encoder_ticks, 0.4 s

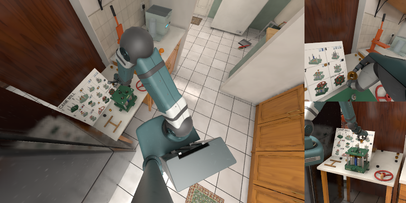R joints -24 37 120 -25 44, 565 265 251, 10 50 -86, 99 -16 2, 15, tips 16 25 124, 16 66 125, 7 45 63. Torso joints 858. Base. Camera -2 151 929, 41 -15 -90, -35 -94 0
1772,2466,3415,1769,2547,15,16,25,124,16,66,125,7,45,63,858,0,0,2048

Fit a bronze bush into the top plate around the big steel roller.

1768,2393,3513,1745,2549,1,16,41,120,18,50,120,7,45,63,858,0,0,2048
